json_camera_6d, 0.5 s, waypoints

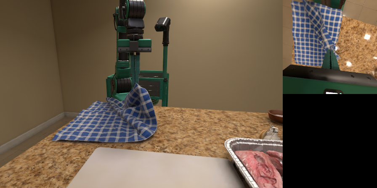R -25 -52 702, 0 97 25, 100 2 -9, 2. Camera 1207, 0 -97 -25
{"arm": {"position": [-0.025, -0.052, 0.702], "rotation": [0.089, -0.248, 0.965, 0.996, 0.021, -0.087], "gripper": 0.002}}

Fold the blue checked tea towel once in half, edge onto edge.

{"arm": {"position": [-0.121, -0.024, 0.648], "rotation": [0.088, -0.248, 0.965, 0.996, 0.022, -0.085], "gripper": 0.000}}
